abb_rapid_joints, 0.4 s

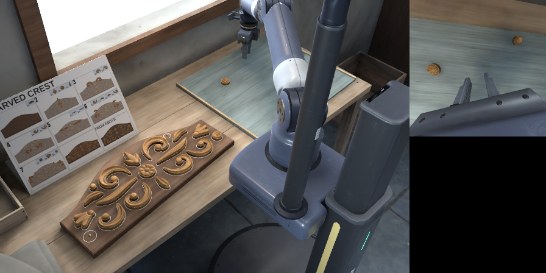R joints 34 78 33 0 70 -59, 599 -368 82, -1 1 -100, 42 -91 -1, 32. Torso joints 572. Base. Camera -435 801 1136, 53 -48 -70, -67 -74 0
MoveAbsJ [34.4,77.7,33.0,0.2,69.6,-59.4], vmax, fine, tool0;
g_MoveTo 32.0;
Set_torso [571.7];
Set_base [0.0,0.0,0.0];

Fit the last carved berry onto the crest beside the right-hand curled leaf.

MoveAbsJ [34.9,79.1,30.2,0.0,71.0,-59.8], vmax, fine, tool0;
Set_base [0.1,-0.2,0.0];
